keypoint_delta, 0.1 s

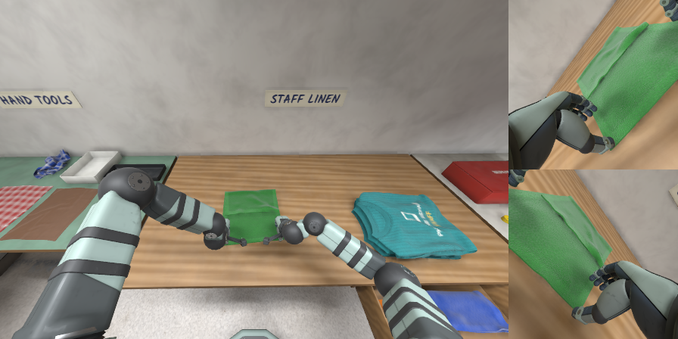R 104 686 366, 0 100 0, -6 0 100, 51, tips 12 8 104, 18 72 106, 3 72 105, -11 72 102. L -114 683 353, 0 100 1, 8 1 -100, 51, tips 13 -8 105, 17 -71 105, 3 -71 105, -11 -72 102. Base. Head 0 42. Camera 1535, 0 67 74, 100 0 0

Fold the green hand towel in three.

R500501499501499495501500504t500499500i500501500m500501500r500501500 L501501499500499494499500503t500501500i500499500m500499500r500499500 B500500500
